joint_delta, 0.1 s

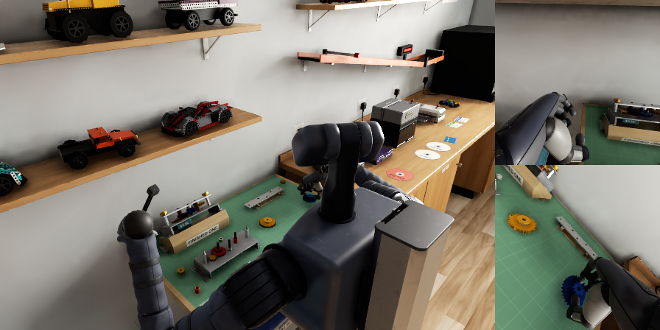R joints 0 60 14 101 70 -70 -14, 485 -475 41, 0 0 -100, 96 27 0, 12, tips 18 27 107, 18 65 108, 6 44 67, -9 40 60, -21 39 54. L joints 33 22 1 121 33 -100 56, 560 226 192, 26 -55 -79, -91 -42 0, 22, tips 16 -21 106, 17 -72 108, 6 -43 74, -10 -41 66, -21 -39 59. Torso joints 600. Base. Camera -296 554 848, 67 -59 -45, -67 -75 -3

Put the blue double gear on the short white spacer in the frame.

R521497462582467481584488t500505498i501493497m500500497r500501498l500501498 L500500500500500500500501t500500500i500500500m500500500r500500499l500500500 B500500500
